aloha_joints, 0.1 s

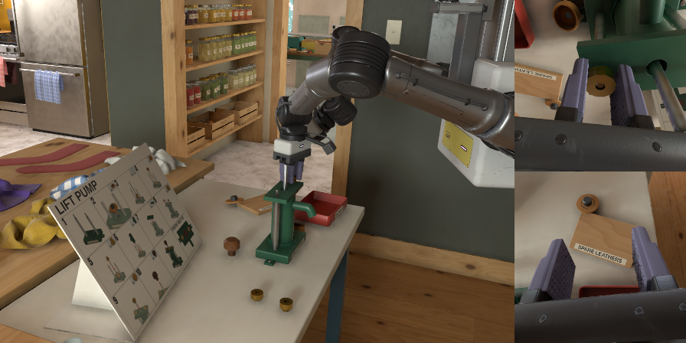R joints 112 40 -126 134 39 -86 -59, 494 -213 212, 75 -25 -62, -32 -95 0, 57. L joints 112 11 -123 97 111 -61 37, 499 11 176, 0 0 -100, 60 80 0, 25. Torso joints 305. Base. Camera 533 1226 617, 4 -94 -33, -100 -5 3
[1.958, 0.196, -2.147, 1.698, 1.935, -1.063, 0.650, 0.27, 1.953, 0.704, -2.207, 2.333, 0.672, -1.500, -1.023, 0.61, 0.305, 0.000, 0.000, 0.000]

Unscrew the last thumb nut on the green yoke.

[2.005, 0.163, -2.214, 1.697, 1.999, -1.003, 1.161, 0.00, 1.953, 0.705, -2.207, 2.333, 0.671, -1.500, -1.023, 0.61, 0.305, 0.000, 0.000, 0.000]
